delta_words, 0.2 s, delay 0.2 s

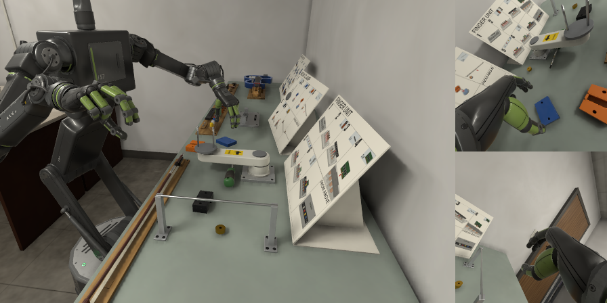R -202 191 528, 67 64 -38, 55 -77 -33, 36, tips 15 21 124, 24 72 125, 6 73 125, -10 40 66, -21 39 60. L -4 373 1097, -1 100 0, -70 0 72, 86, tips 15 3 124, 24 -97 125, 6 -98 125, -10 -40 66, -22 -39 59. Base. Camera 470, 1 42 91, 100 -1 0

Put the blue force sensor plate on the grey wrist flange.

R right 0 tipaway 0 close 1t500500501i500500500m500500500r500501500l500500500 L right 5 down 49 away 3 tipaway 0 close 1t500500500i500500500m500499500r500499500l500500500
